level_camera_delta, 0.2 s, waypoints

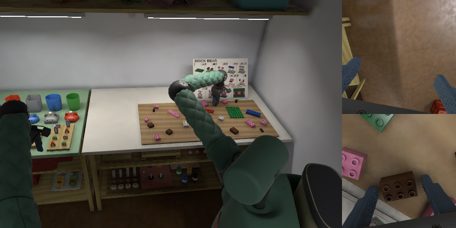R 379 1042 1628, 0 100 0, -52 0 -86, 66. L -474 745 714, 0 100 0, -18 0 -98, 110. Base. Camera 1071, 3 58 81, 100 -6 0

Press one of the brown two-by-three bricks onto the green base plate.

R500502499 L500500500500500500500 B500500500
